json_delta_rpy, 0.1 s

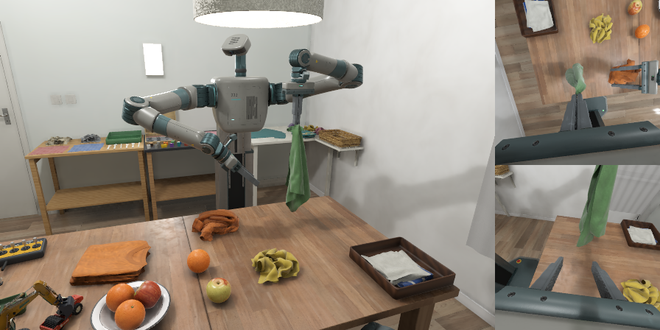R 532 -79 228, 0 73 -68, 100 -1 -1, 71. L 536 113 476, 0 0 -100, 1 -100 0, 1. Base. Camera 1722 -469 712, -91 28 -32, 29 96 0

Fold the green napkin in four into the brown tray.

{"right": {"position": {"x": 0.0, "y": 0.3, "z": 0.0}}, "left": {"position": {"x": 0.0, "y": 0.4, "z": 0.0}, "grip": 0.00}}
